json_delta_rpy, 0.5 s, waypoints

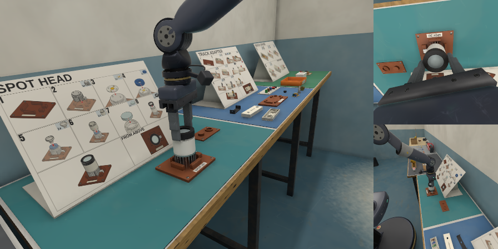R 556 202 102, 0 0 -100, -28 96 0, 58. Base. Camera 188 565 308, 65 -67 -35, -74 -67 -8

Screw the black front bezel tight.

{"arm": {"position": {"x": -0.1, "y": -0.6, "z": -1.0}, "rotation": {"roll": 0.3, "pitch": 0.2, "yaw": -61.0}, "grip": 0.44}, "base": {"forward": 0.0, "left": -0.2, "turn_left": 0.0}}
